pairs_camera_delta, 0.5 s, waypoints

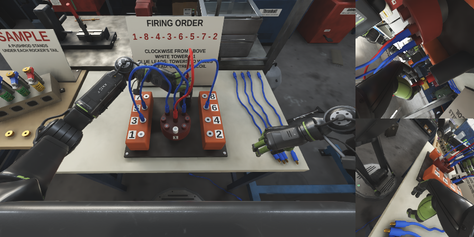R 320 122 536, 1 53 85, -100 0 1, 40, tips 15 19 124, 24 74 125, 6 74 125, -10 40 66, -21 39 59. L 34 -148 567, 85 -31 43, -50 -73 46, 8, tips 16 -32 124, 25 -55 125, 7 -55 125, -10 -43 56, -22 -42 51. Base. Head 0 57. Camera 1428, 0 -54 -84

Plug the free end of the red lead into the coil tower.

R: position x=+0 y=+0 z=+0 thumb thumb_x=+0 thumb_y=+0 thumb_z=+0 index index_x=+0 index_y=+1 index_z=+0 middle middle_x=+0 middle_y=+0 middle_z=+0 ring ring_x=+0 ring_y=+0 ring_z=+0 little little_x=+0 little_y=+0 little_z=+0 | L: position x=-2 y=+4 z=+12 rotation rx=+0.0 ry=-0.1 rz=+0.0 grip=-8 thumb thumb_x=+7 thumb_y=-44 thumb_z=-26 index index_x=-6 index_y=+24 index_z=-13 middle middle_x=-2 middle_y=+22 middle_z=-14 ring ring_x=+0 ring_y=+0 ring_z=+0 little little_x=+1 little_y=+1 little_z=+1 | base forward=+0 left=+0 turn_left=+0.0
